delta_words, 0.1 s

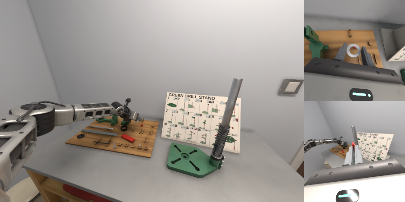R 397 78 144, -51 3 86, 86 0 51, 5. L -102 362 623, 40 66 63, 87 -4 -50, 43. Base. Head 22 20. Camera 448, 0 34 94, 100 0 0

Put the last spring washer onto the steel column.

R right 0 tipaway 0 close 4 L right 25 up 38 near 29 tipnear 3 cw 1 tipright 2 close 10 B500500500
